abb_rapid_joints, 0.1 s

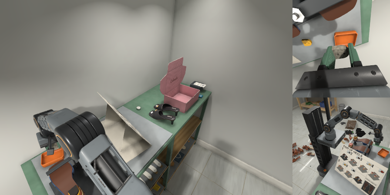R joints -4 42 74 7 54 9, 645 56 168, 17 11 -98, 14 98 14, 35. Torso joints 551. Base. Camera -2 98 741, 54 -65 -53, -77 -64 0
MoveAbsJ [-3.6,41.6,74.0,7.0,54.1,8.9], vmax, fine, tool0;
g_MoveTo 35.4;
Set_torso [550.8];
Set_base [0.0,0.0,0.0];

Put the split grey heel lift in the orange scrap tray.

MoveAbsJ [-5.9,49.9,62.7,2.8,53.0,29.1], vmax, fine, tool0;
g_MoveTo 0.3;
